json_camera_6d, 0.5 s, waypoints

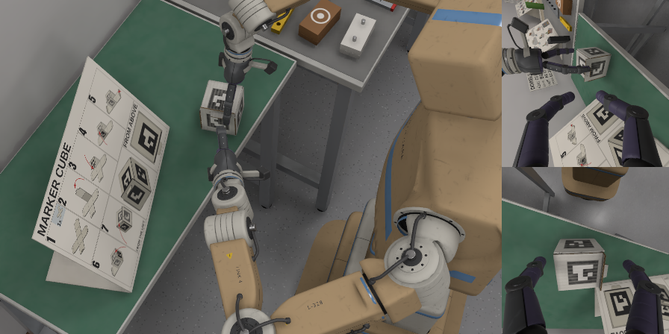R -39 -161 1689, -8 56 82, -23 79 -56, 122, tips 0 -70 146, 0 68 147. L -65 -50 1563, -13 -53 84, 0 84 54, 32, tips 0 25 146, 0 -24 146. Base. Camera 2398, 0 -46 -89
{"right": {"position": [-0.039, -0.161, 1.689], "rotation": [0.970, 0.232, -0.070, -0.230, 0.794, -0.563], "gripper": 0.122, "thumb": [0.000, -0.070, 0.146], "index": [0.000, 0.068, 0.147]}, "left": {"position": [-0.065, -0.050, 1.563], "rotation": [0.991, -0.068, 0.115, -0.004, 0.844, 0.536], "gripper": 0.032, "thumb": [0.000, 0.025, 0.146], "index": [0.000, -0.024, 0.146]}, "base": [0.000, 0.000, 0.000]}

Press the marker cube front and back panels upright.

{"right": {"position": [-0.014, -0.187, 1.610], "rotation": [0.970, 0.230, -0.074, -0.231, 0.794, -0.562], "gripper": 0.120, "thumb": [0.000, -0.069, 0.146], "index": [0.000, 0.068, 0.147]}, "left": {"position": [-0.065, -0.050, 1.562], "rotation": [0.991, -0.069, 0.115, -0.004, 0.845, 0.534], "gripper": 0.032, "thumb": [0.000, 0.025, 0.146], "index": [0.000, -0.025, 0.146]}, "base": [0.000, 0.000, 0.000]}
